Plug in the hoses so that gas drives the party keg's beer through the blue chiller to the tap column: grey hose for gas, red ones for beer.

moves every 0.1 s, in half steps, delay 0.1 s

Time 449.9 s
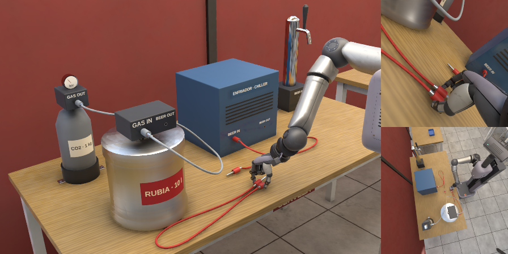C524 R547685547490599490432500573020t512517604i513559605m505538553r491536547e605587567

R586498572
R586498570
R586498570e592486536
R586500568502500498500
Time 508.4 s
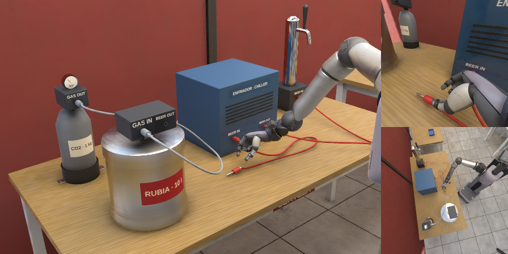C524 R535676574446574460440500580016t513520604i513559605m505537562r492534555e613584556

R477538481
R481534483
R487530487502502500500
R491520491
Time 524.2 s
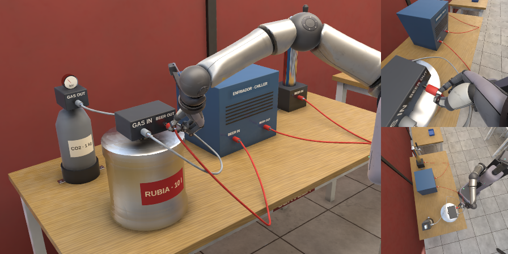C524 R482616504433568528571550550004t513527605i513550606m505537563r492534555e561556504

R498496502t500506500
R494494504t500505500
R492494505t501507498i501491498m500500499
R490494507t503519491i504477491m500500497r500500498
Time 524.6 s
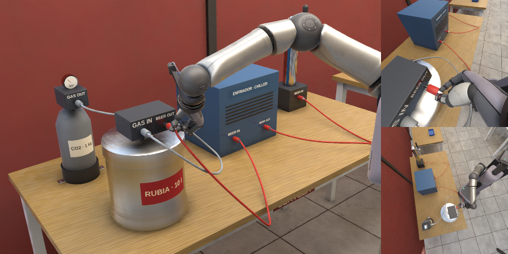C524 R482616504433568528571550550000t512532605i513552605m505537563r492534555e561556504

R487494511t505531482i507465481
R485494513t506534479i508463477m500500497r500500498
R481494517t506532480m500500497r500500498
R479494519r500500498
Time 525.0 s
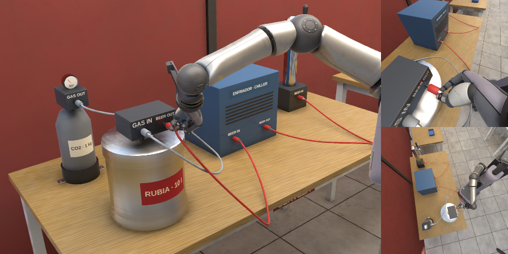C524 R481615504433569528572550549000t512535604i513551606m505537559r492534553e560557504

R479496523500500502500m500500497r500500498
R478498529496504500500r500500498
R478500533494506498500
R476502535496508498500m500500498r500500498
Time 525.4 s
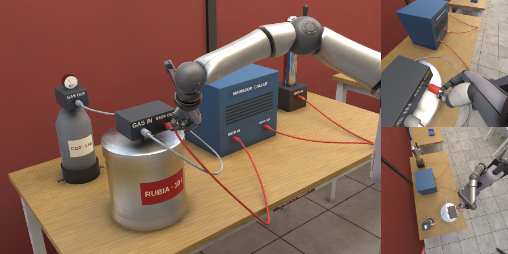C524 R481615504435571527573550547000t512537603i513552606m505537556r492534550e560559503

R478502533
Rm500500498r500501498
hold
Rm500501498
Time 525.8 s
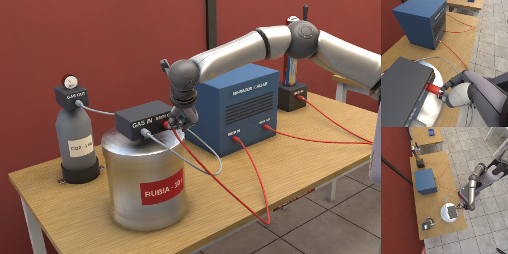C524 R479615507437572528575549544000t511537603i513552606m505537555r492534549e558561503

hold
Rt506529482i508462477r500501499
R495502512t505520489i506471485m500500501r500500501
R500504506t503500499i502490496m500499503r500499505
R500504504t502485501i500505499m500497507
R500500504t501484501i500508500m500499507r500499505
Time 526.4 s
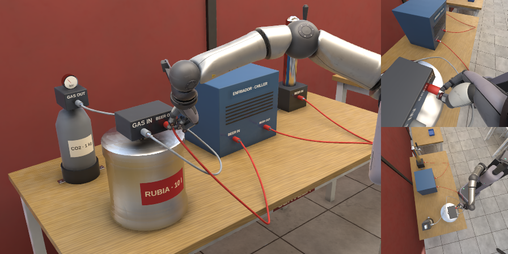C524 R479615507436572528575549544000t511536603i513551606m505538553r492535548e559560503

R504492500t501484501i499510500r500499504
R514482495t501492501i500507500m500501503
R529462486t500498500i500502500
R541446479t500501500i500499500
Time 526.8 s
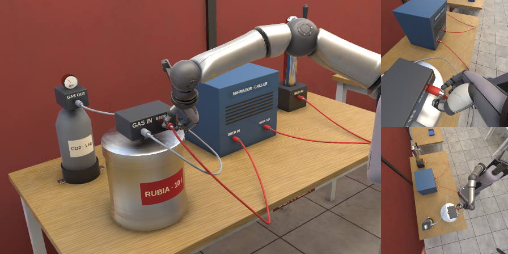C524 R480615507436571528575550544018t513518604i513560605m505537561r492533555e559559504

R556428470i500498500m500500501
R567418462
R575412455
R577410451
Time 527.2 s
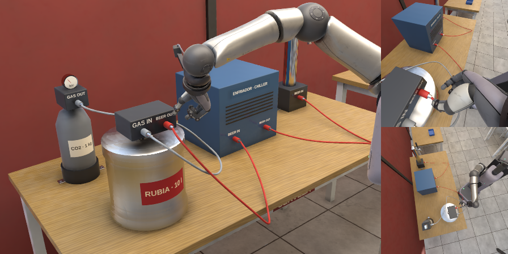C524 R487605504436571528574550545017t513519604i513560605m505537562r492533555e566550506

R576412447
R573414449
R567424452
R557436460
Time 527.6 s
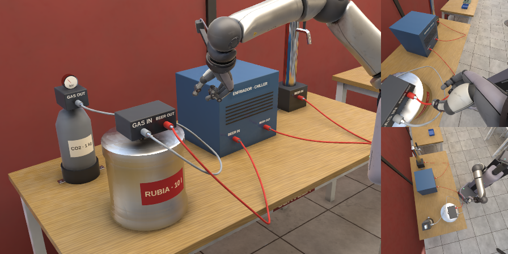C524 R502588494435571528574550545016t513519604i513559605m505537562r492533555e576539505

R542452471
R527468480
R515484489
R506492494
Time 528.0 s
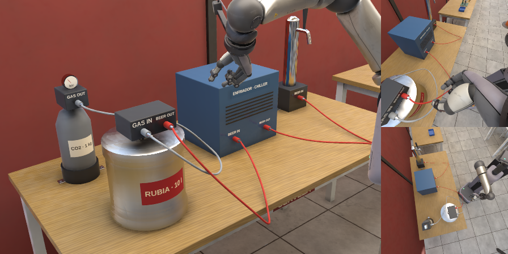C524 R510579488436571528574550545016t513519604i513559605m505537562r492533555e581534504

hold
hold
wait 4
R498500500
hold
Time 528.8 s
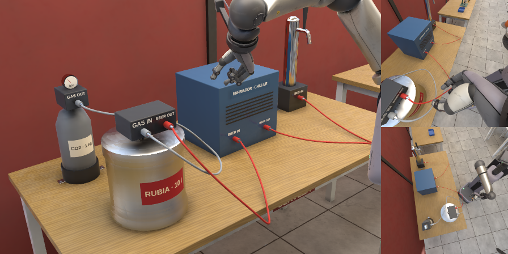C524 R511578488436571528575550545016t513519604i513559605m505537562r492533555e582534504

hold
hold
R502500498
hold
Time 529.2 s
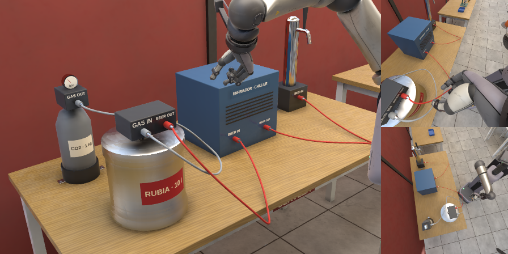C524 R511578488436571528575550545016t513519604i513559605m505537562r492533555e582534504

hold
hold
hold
hold
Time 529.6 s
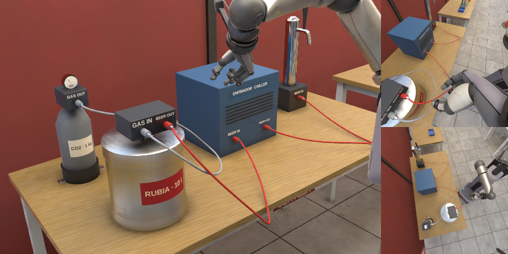C524 R511578488436571528575550545016t513519604i513559605m505537562r492533555e582534504

done
